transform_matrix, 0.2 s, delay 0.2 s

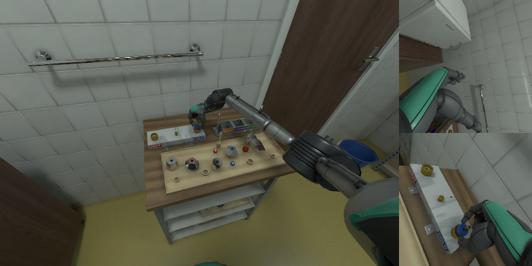R 662 -178 69, 1 0 -100, 84 55 1, 17, tips 11 25 124, 21 69 125, 7 45 70, -10 42 62, -22 41 56. L 246 471 440, 85 -50 17, -53 -75 41, 96, tips 15 12 123, 21 -106 124, 4 -106 125, -13 -107 122, -28 -104 102. Base. Head -16 38. Camera 125 -23 549, 69 -22 -69, -27 -96 3
right matrix: -0.547 0.837 0.009 0.662 0.837 0.547 0.001 -0.178 -0.005 0.008 -1.000 0.069; gripper: 0.017; thumb: 0.011 0.025 0.124; index: 0.021 0.069 0.125; middle: 0.007 0.045 0.070; ring: -0.010 0.042 0.062; little: -0.022 0.041 0.056
left matrix: 0.075 -0.528 0.846 0.246 0.437 -0.745 -0.504 0.471 0.896 0.408 0.175 0.440; gripper: 0.096; thumb: 0.015 0.012 0.123; index: 0.021 -0.106 0.124; middle: 0.004 -0.106 0.125; ring: -0.013 -0.107 0.122; little: -0.028 -0.104 0.102
base: 0.000 0.000 0.000
head: -0.278 0.667

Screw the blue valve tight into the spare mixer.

right matrix: -0.547 0.837 0.009 0.662 0.837 0.547 0.000 -0.178 -0.005 0.008 -1.000 0.069; gripper: 0.000; thumb: 0.008 0.041 0.122; index: 0.027 0.052 0.122; middle: 0.007 0.045 0.069; little: -0.021 0.041 0.056
left matrix: 0.075 -0.528 0.846 0.246 0.437 -0.745 -0.504 0.471 0.896 0.408 0.175 0.441
head: -0.276 0.666
